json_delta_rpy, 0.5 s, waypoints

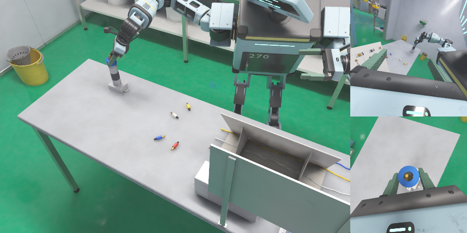R 234 -773 190, 16 -59 -79, -97 -26 0, 51. L 430 71 382, -1 -100 -7, -99 0 14, 110. Camera 1354 -200 1073, -66 -16 -74, -17 98 -6

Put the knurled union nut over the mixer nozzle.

{"right": {"position": {"x": 1.1, "y": -0.3, "z": -2.2}, "rotation": {"roll": -0.4, "pitch": -0.2, "yaw": 0.0}, "grip": 0.38}, "left": {"position": {"x": 0.4, "y": -0.8, "z": -0.1}}}
